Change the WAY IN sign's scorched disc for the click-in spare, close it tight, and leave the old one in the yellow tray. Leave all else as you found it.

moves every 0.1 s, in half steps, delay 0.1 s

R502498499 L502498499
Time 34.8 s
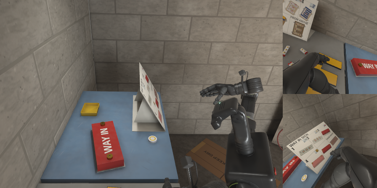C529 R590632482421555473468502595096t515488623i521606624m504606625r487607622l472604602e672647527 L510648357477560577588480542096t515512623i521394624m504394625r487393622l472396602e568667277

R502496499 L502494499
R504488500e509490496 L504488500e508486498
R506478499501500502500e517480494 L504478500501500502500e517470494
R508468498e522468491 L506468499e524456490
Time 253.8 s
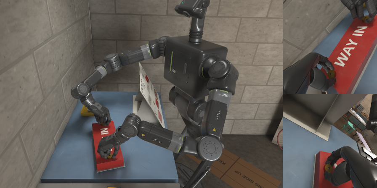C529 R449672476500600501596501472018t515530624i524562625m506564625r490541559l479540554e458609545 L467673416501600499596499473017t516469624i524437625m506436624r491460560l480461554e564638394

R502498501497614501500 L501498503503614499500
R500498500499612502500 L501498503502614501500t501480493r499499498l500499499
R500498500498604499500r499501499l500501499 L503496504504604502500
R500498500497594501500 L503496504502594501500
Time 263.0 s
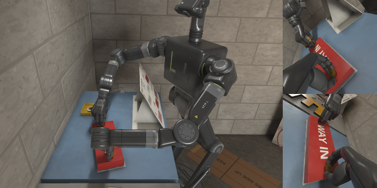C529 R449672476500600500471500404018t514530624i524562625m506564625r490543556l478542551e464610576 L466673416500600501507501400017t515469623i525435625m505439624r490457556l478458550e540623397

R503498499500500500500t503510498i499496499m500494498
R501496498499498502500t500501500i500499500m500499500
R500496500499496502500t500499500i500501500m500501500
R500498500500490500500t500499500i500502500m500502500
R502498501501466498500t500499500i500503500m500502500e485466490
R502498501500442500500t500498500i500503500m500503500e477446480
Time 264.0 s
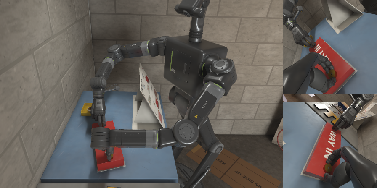C529 R449672476500600501517501402028t513525623i524567625m506568625r490543556l478542551e460603572 L466673416500600501507501400018t515470623i524435625m506439624r490457556l478458550e540623397

R503498499500402500500t501499501i500501500m500501500l500500503
R503496499498390499500r500500502l500500503e489508403
R503498499498386499500i500501500
R503498499500386500500r500500502
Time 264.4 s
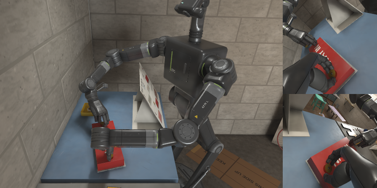C529 R449672476500600500574500432030t514524624i524568625m506569625r490542558l478541553e458607558 L466673416500600501507501400018t515470623i524435625m506439624r490457556l478458550e540623397

R503498499502386501500t501500500i500501500r500500502l500500502e505492382
R502498501502386501500l501498503
R502498501501386503500r500500502l501498503
R501498503501384503500r500500502l501499503e516480408
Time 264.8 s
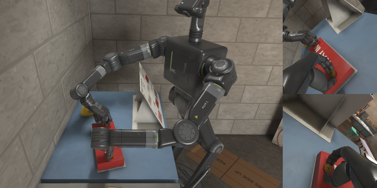C529 R449672476501600499600499503031t515524624i524569625m506569625r490542561l478541556e458606537 L466673416500600501507501400018t515470623i524435625m506439624r490457556l478458550e540623397

R499498502503386504500r500500502
R499498502503400504500r500500502
R501498503504442502500r500500502
R501498503502478501500
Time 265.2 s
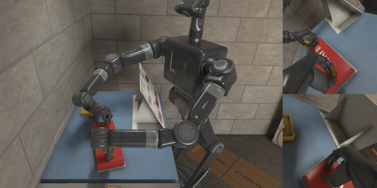C529 R449672476501600499571500570031t515524624i524569625m506569625r490542563l478540559e461602523 L466673416500600501507501400018t515469623i524435625m506438624r490457556l478458550e540623397

Rl500499501
Rr500499501
Rt500501500m501499500r500499502
R500498500t500505500i500497500m501495500
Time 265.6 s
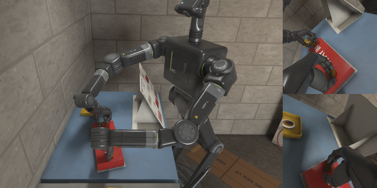C529 R449672476500600500564500577031t515524624i524569625m506569625r490541565l478539560e461602522 L466673416500600501507501400018t515469623i524435625m506439624r490457556l478458550e540623397

R499498502499502502500
R499498502499504502500t500504500i500497500m500495500
R499498502499506502500t500499500i500497500m500496500
R502498501500512500500i500497501m499500500
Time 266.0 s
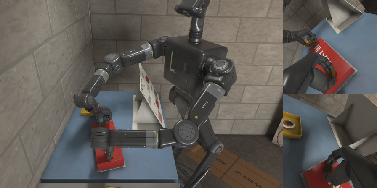C529 R449672476500600500566500575023t515528624i524566625m507565625r490541566l478539560e461602522 L466673416500600501507501400018t515469623i524435625m506438624r490457556l478458550e540623397

R501498503500522500500i500497501
R502498501500534500500t500502500i499500500m500498499
R502498501500544500500t501511498i499497498m500494498r500500498l501501498
R502498501500550500500t502518495i499493497m500490496r500500497l501501497e494504519
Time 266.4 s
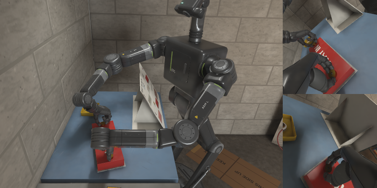C529 R449672476500600500578500563023t515528624i524565626m506565626r490541566l478539560e461603523 L466673416500600501507501400018t515469623i524435625m506438624r490457556l478458550e540623397

R502498501500552500500t502520493i499491497m499488495
R502498501500552500500r500500497l501500497
R502496501498552499500t504518494i498491497m499487495r500500497
R503496499497538501500t506518495l500500498
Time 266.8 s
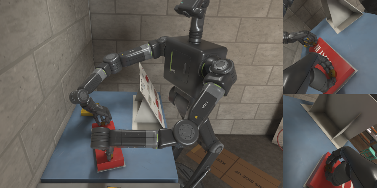C529 R448672476500600501595500533017t511531623i524563625m506564625r490541562l479540556e460604528 L466673416500600501507501400018t515469623i524435625m506438624r490457556l478458550e540623397

Rt508518495r500500497l500500498
hold
R503498499500500500500t509519494i498492498r500501497l500501498 L503498499500500500500
hold
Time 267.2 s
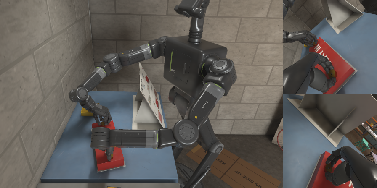C529 R448672476499600500598501521017t511531624i524563624m505563625r490540559l479540554e459605532 L466673416500600501507501400018t515470623i524435625m506439624r490457556l478458550e540623397

hold
Rt509519494r500501498l500501498
hold
Rt508514496i498494498m500491497 Lt499488496i499509497m500503499
Rt502505499i499498499m500497499r500500501l500500501 Lt500496499i500503499m500501500
Rt500499500i500501500m500501500r500499501 Lt500501500i500499500m500499500
Rt500499500i500501500m500501500 Lt500501500i500499500m500499500
Rt500498500i500502500m500502500l500499501 Lt499502500i499499500m500498500
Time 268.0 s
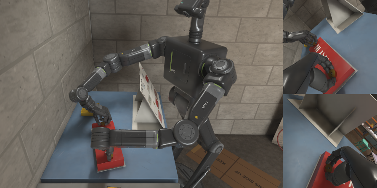C529 R448672476500600500598500521019t511530624i524564625m505564625r490542557l478541552e459605532 L466673416500600501507501400019t516470623i524434625m506438625r490457556l478458550e541623397

Rt500498500i500502500m500502500 Lt499502500i500498500m500497500
Rt501494500i500505500m500505500r500500502 Lt499506500i500495500m500492500r500501501l500501501
Rt502489500i499512500m500511500r500498503l501500502 Lt500512501i500487500m500485500r500501502l500501503
Rt503485500i499515500m501515500r500499506 Lt500516501i500480500m500482501r500502506l501502506
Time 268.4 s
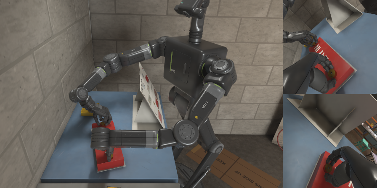C529 R449672476500600500598500521028t511525624i525568625m505568625r491541558l478540553e459605532 L466673416500600501507501400029t515475623i524430625m506431625r490458556l478459551e540623397

Rt503483500i499517500m501519499l501499505 Lt500519501i499474499m500482501r500501504
Rt502483500i500516500m501522499 Lt500516500i499476498m500486500r500503504l500501503
Rm501517499r500500502l500499504 Li500493500m500489500r500502503l500500502
Ri500505500m500505500r500500502 Li501504501m500492500r500501503
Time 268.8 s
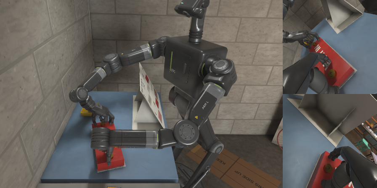C529 R449672476500600500598500521071t515505624i524590625m506592625r491540564l479539558e459605532 L466673416500600501507501400075t515496625i523400624m506410625r490460562l478461556e540623397

Rm500498500 Lt500502500i501508501m500498500r500500502l501500502
Rm500496501 Lr500500502
Lr500500502l500500502
R501494503 L502494501m500501500r500499501
R503474504 L502480501r500499501l500500501
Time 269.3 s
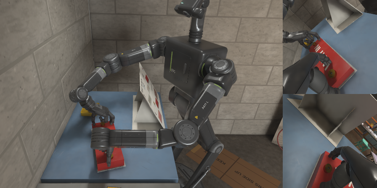C529 R449672476500600500598500521077t515501624i524592625m506593625r491540565l479539559e459605532 L466673416500600501507501400077t515499624i524408625m506406625r490461565l479461559e540623397

R503454511499506502500 L504462500499500502500m500501500
R509448534493526505500 L523452492497496505500
R515458560486546508500 L545454484494490511500
R520472581483560511500e496488671 L569466474493484517500
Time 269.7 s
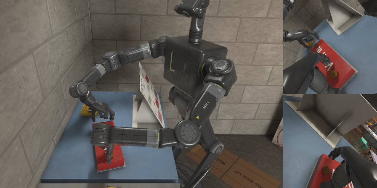C529 R449666478498600499599502515076t515501624i524592625m507593625r491540565l479539559e457603539 L467667415499600500507500400076t515499624i524408625m506407625r490460566l479461560e543622395

R524480586481564510500 L580476470491482520500
R526484587481566510500 L585482464490480522500
R525484584481564510500 L585484464490482522500
R523486583480566512500 L586486463491482520500
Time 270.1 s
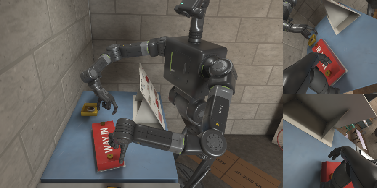C529 R453662494487599490596509473076t515501624i524592625m507593625r491540566l479539559e460601573 L481662409486599493519496402076t515499624i524408625m506407625r490460566l479461560e564626384

R522486580480564512500 L583486465491482520500
R522486580481564510500 L580486466491482520500
R521486575484558509500 L575486470492484519500
R518490562486548508500 L561488476494488515500
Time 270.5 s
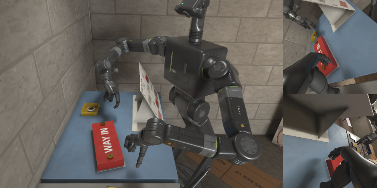C529 R456659509474595486574510433076t515501624i524592625m507593625r491540566l479539559e474596601 L497659401473595484532493406076t515499624i524408625m506407625r490460566l479461560e590623379

R514492546489536508500 L544492483494492511500
R507496524494520503500 L522496489497496505500
R500498509
hold
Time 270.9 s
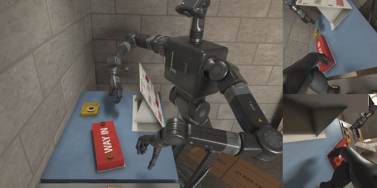C529 R459657519465593487553508416076t515501624i524592625m507593625r491540565l479539559e486590614 L506657397467592478539493408076t515499624i524408625m506407625r490460566l479461560e604616377

hold
R500500500500500500500
hold
hold
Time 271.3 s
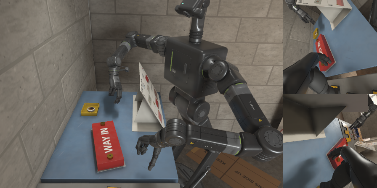C529 R459657519465593487553507415076t515501624i524592625m507593625r491540566l479539559e487590614 L506657397467592479539493408076t515499624i524408625m506407625r490460566l479461560e604616377

R501498498
L500500500
L499500497
hold
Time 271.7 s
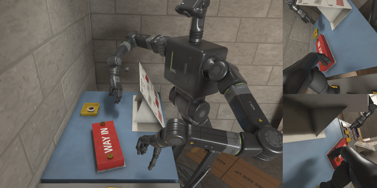C529 R459657519465593487553507415076t515501624i524592625m507593625r491540566l479539559e486590614 L506657397467592479539493408076t515499624i524408625m506407625r490460566l479461560e604616377

L499500497
hold
hold
hold
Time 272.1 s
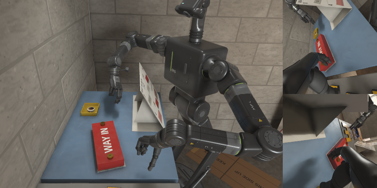C529 R459657519465593487553507415076t515501624i524592625m507593625r491540566l479539559e486590614 L506657397467592479539493408076t515499624i524408625m506407625r490460566l479461560e604616377

hold
hold
hold
hold
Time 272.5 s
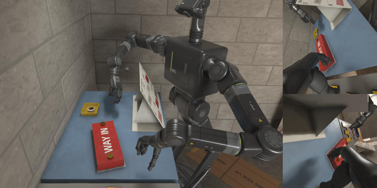C529 R459657519465593487553507415076t515501624i524592625m507593625r491540566l479539559e486590614 L506657397467592479539493408076t515499624i524408625m506407625r490460566l479461560e604616377

done
